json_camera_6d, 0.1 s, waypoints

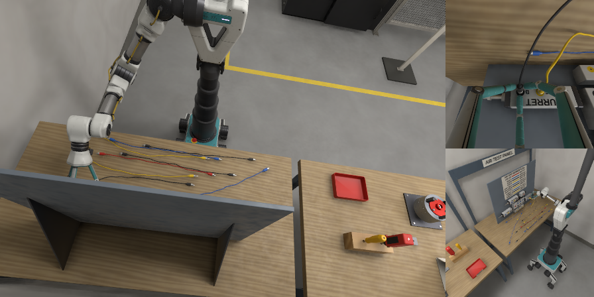R -569 197 990, -15 96 25, 88 25 -41, 22, tips 0 -17 200, 16 8 199, -16 9 199. Base. Camera 1964, 13 -44 -89
{"arm": {"position": [-0.569, 0.197, 0.990], "rotation": [0.455, -0.159, 0.876, 0.877, 0.248, -0.411], "gripper": 0.022, "thumb": [0.000, -0.017, 0.200], "index": [0.016, 0.008, 0.199], "middle": [-0.016, 0.009, 0.199]}, "base": [0.000, 0.000, 0.000]}

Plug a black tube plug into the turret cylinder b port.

{"arm": {"position": [-0.570, 0.195, 0.993], "rotation": [0.441, -0.086, 0.893, 0.885, 0.205, -0.418], "gripper": 0.030, "thumb": [0.000, -0.017, 0.200], "index": [0.016, 0.007, 0.199], "middle": [-0.026, 0.015, 0.201]}, "base": [0.000, 0.000, 0.001]}
